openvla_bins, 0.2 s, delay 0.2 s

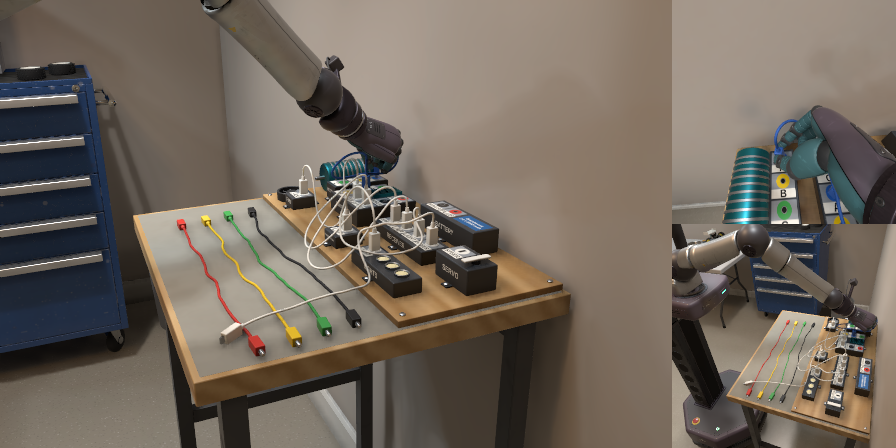R 76 -115 1192, -5 51 86, 100 1 5, 0, tips 14 37 124, 17 57 126, 7 45 63, -10 43 56, -22 42 51. Base. Camera 1190, -2 -94 -34

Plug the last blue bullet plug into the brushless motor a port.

129 131 128 129 127 119 0 128 128 128 128 128 128 128 128 128 128 128 128 128 128 128 128 128 128
